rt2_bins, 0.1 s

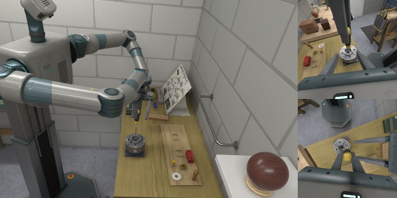R 470 225 250, 0 0 -100, 10 99 0, 31. L 467 277 198, 18 -77 -61, -98 -22 0, 75. Camera 843 -751 1043, -25 80 -54, 93 35 8

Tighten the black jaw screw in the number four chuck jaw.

0 129 128 128 129 129 91 213 128 128 128 128 128 128 106
